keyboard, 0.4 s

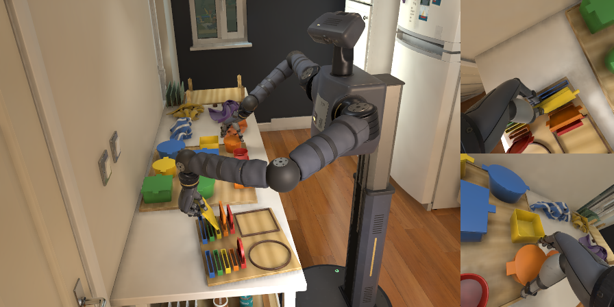R -35 814 1792, 0 100 0, -83 0 56, 96, tips 15 -13 123, 21 106 124, 4 107 125, -12 107 121, -28 105 102. L -137 764 1099, 57 78 26, 77 -61 16, 0, tips 15 -40 125, 24 -51 126, 7 -52 124, -10 -42 56, -22 -42 51. Base. Camera 894, -2 45 89, 100 5 0

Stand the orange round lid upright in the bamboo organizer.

R> f12 thumb 0 3 0 index 0 -4 1 middle 0 -3 0 ring 0 -4 0 little 0 -3 2 L> d5 f10 index 1 -2 2 middle 1 0 1 ring 0 -1 -2
